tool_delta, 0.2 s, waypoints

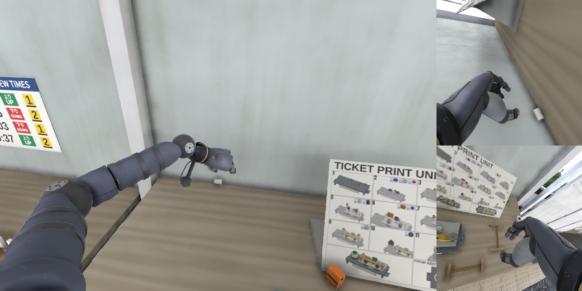R 493 277 60, 0 100 0, 68 0 73, 36, tips 15 21 125, 23 72 125, 6 73 125, -10 40 66, -21 39 59. L 18 439 668, 12 74 66, -98 0 17, 29, tips 15 -16 124, 15 -77 125, 6 -43 74, -10 -40 66, -21 -39 60. Base. Head 38 26. Camera 1410, 0 45 90, 100 1 0

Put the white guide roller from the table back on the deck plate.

R499500501500500500501t500499500m500500500r500500500l500500500 L496533571504487504500t500500500i500500500m500500500r500501500l500501500 B500500499 E498500
